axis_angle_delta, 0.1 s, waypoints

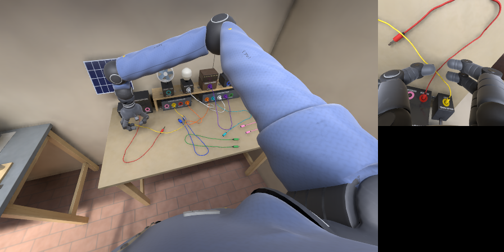R 721 158 951, 8 7 -99, -31 95 4, 23, tips 0 -23 159, 15 22 160, -15 22 160. Base. Head -15 49. Camera 133 -22 1556, 63 -17 -76, -26 -97 0

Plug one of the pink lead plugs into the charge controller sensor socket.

position: -6.7 -9.3 -0.3; rotation: -0.08 0.16 0.98 11.7; gripper: 2.3; thumb: 0.0 -0.1 0.0; index: 0.0 0.0 -0.1; middle: 0.0 0.1 0.0
base: 0.0 0.0 0.0
head: 0.5 0.0
